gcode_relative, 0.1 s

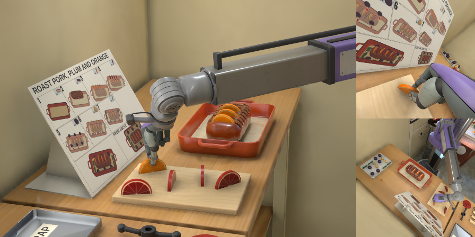R 590 556 51, 0 0 -100, 76 -65 0, 0, tips 15 38 122, 16 57 121, 6 33 80, -8 29 71, -17 31 62. Base. Camera -222 1684 648, 51 -79 -33, -84 -54 -2

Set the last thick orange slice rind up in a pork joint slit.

G91 G1 X0.1 Y-0.9 Z6.0
M100 (thumb) 0.0 1.0 -0.8
M100 (index) -0.1 -1.6 -0.9
M100 (ring) 0.1 0.4 -1.3
M100 (little) 0.1 -0.1 -0.9
